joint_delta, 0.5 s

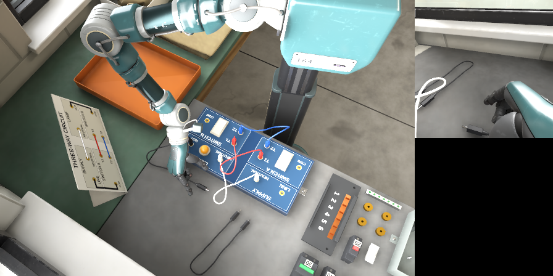R joints 38 76 -116 108 110 39 8, 300 -261 50, 19 57 -80, 95 -31 1, 56, tips 15 -2 125, 16 94 127, 7 44 74, -10 40 66, -21 39 60. Torso joints 882. Base. Camera 634 -103 1113, -41 -13 -90, -21 98 -5

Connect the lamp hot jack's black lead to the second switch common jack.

R544507490538683461204472t501522482i500483481m500500500r500500499l500500500
